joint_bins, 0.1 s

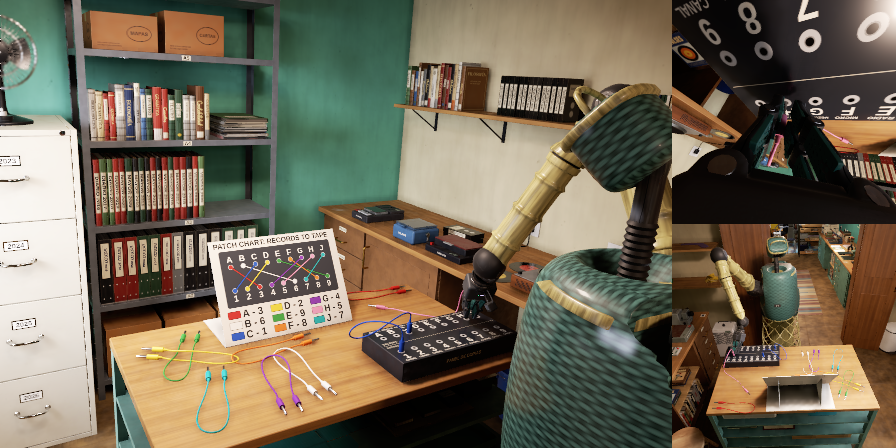R joints 144 17 9 127 -118 -35 132, 702 -294 923, 51 -27 -82, 46 89 -1, 13. Torso joints 598. Camera -450 802 1575, 85 -46 -26, -46 -88 5

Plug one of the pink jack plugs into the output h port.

128 128 128 128 130 129 127 0 128
